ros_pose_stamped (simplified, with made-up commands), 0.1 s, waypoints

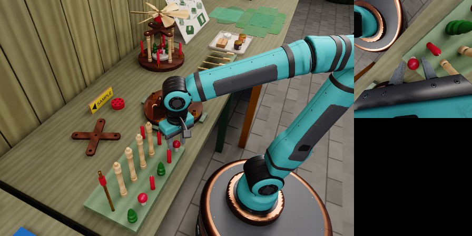R 320 254 60, 0 0 -100, 24 97 0, 43. Camera -76 694 742, 49 -54 -68, -75 -67 0
pose: {position: {x: 0.3198, y: 0.2539, z: 0.0600}, orientation: {x: -0.119, y: -0.993, z: 0.001, w: 0.001}}
gripper: {position: 0.0428}

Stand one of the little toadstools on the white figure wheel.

pose: {position: {x: 0.3204, y: 0.2539, z: 0.0603}, orientation: {x: -0.119, y: -0.993, z: 0.001, w: 0.000}}
gripper: {position: 0.0158}
